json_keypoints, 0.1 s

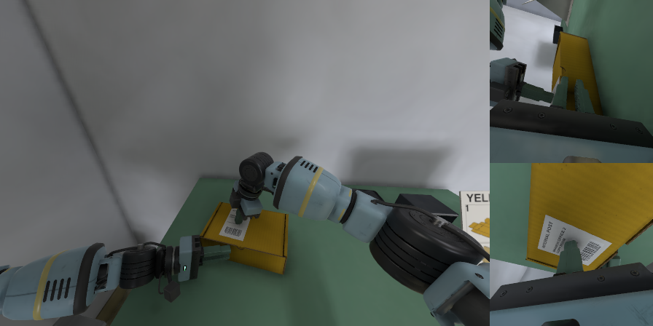R 580 71 94, 6 25 -97, -88 -44 -17, 0. L 485 95 64, 39 -90 -21, -9 19 -98, 14. Base. Camera 205 10 499, 88 10 -47, 11 -99 0
{"right": {"points": [571.9, 40.4, 209.9, 588.5, 74.9, 95.7, 570.8, 66.1, 92.3]}, "left": {"points": [437.5, 202.6, 88.9, 483.2, 98.3, 47.3, 486.2, 91.9, 80.5]}, "base": [0.0, 0.0, 0.000]}

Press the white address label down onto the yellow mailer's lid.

{"right": {"points": [547.8, 45.7, 204.1, 562.1, 80.2, 89.6, 544.2, 71.3, 86.5]}, "left": {"points": [439.2, 202.6, 89.5, 485.4, 98.6, 47.8, 488.4, 92.2, 81.0]}, "base": [0.0, 0.1, 0.000]}
